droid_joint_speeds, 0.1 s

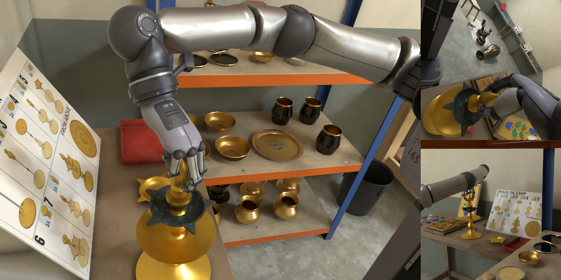R joints 102 11 84 47 -42 -93 -86, 531 39 247, 0 0 -100, -57 82 1, 25, tips 13 19 104, 21 56 106, 6 57 105, -8 37 46. Torso joints 768. Base. Camera 549 392 578, -12 -79 -60, -99 7 10

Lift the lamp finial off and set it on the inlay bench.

[0.04, -0.01, 0.01, -0.03, 0.02, -0.04, 0.01, 0.87, 0.000, 0.010, -0.005, 0.000, 0.000, 0.000, 0.000, 0.000, 0.000, 0.000, 0.000, 0.000, 0.000, 0.000, 0.000, 0.00]
